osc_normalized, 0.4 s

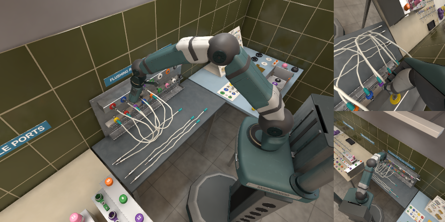R 664 -115 287, 5 -61 -79, 39 74 -54, 0, tips 15 38 125, 16 55 126, 7 46 63. Base. Camera 335 516 983, 18 -63 -75, -96 -28 1

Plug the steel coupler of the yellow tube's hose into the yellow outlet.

[0.107, -0.060, 0.006, 0.001, 0.000, -0.013, 1.00, 0.000, 0.020, -0.012, 0.000, -0.021, -0.013, 0.000, 0.000, 0.000, 0.000, 0.000, 0.000]
